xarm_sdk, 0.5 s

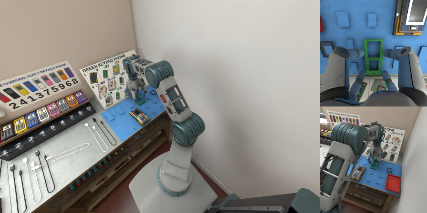R 639 -103 44, 0 0 -100, 59 81 0, 74, tips 0 -47 158, 46 0 157, 0 46 157, -46 0 157. Base. Camera 4 119 666, 54 -37 -76, -57 -82 0
arm.set_servo_cartesian([639.0, -103.0, 44.4, 179.9, -0.1, 144.2])
arm.set_gripper_position(392)
arm.move_thumb(0.0, -46.7, 157.5)
arm.move_index(46.3, 0.0, 157.5)
arm.move_middle(0.0, 46.3, 157.4)
arm.move_ring(-46.1, 0.0, 157.2)
base.move(0.0, 0.0, 0.0)

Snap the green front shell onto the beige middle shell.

arm.set_servo_cartesian([638.6, -102.3, 30.3, 179.9, 0.0, 144.2])
arm.set_gripper_position(393)
arm.move_thumb(0.0, -46.8, 157.5)
arm.move_index(46.4, 0.0, 157.4)
arm.move_middle(0.0, 46.5, 157.3)
arm.move_ring(-46.3, 0.0, 157.1)
